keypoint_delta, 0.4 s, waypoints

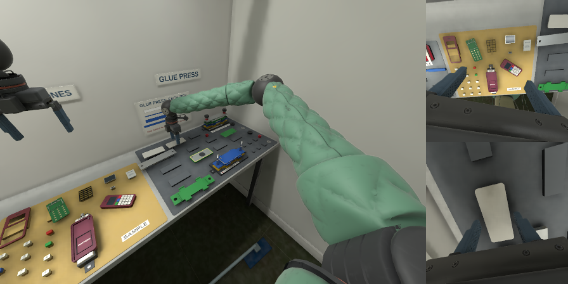R -234 514 733, 0 100 0, 64 0 -77, 62. L -508 229 366, 0 100 0, 92 0 38, 110. Base. Camera 550, 0 59 81, 100 -1 0

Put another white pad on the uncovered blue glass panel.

R500517500500500501500500501 L500500500501500499500499500 B500500500
